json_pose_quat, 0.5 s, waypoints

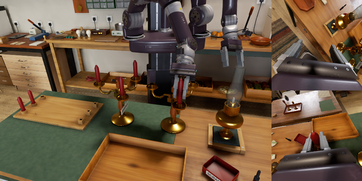R 603 12 250, 80 -21 -56, -25 -97 1, 23. L 301 314 235, 55 5 -83, 43 -87 24, 94. Base. Camera 1247 -93 633, -87 -8 -49, -6 100 -5
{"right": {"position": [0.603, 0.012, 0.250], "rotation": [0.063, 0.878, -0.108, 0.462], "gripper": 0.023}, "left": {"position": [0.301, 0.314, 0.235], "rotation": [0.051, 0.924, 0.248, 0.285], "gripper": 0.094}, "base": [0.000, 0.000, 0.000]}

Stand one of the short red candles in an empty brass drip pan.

{"right": {"position": [0.601, 0.012, 0.237], "rotation": [0.064, 0.879, -0.107, 0.461], "gripper": 0.000}, "left": {"rotation": [0.050, 0.924, 0.248, 0.286]}}
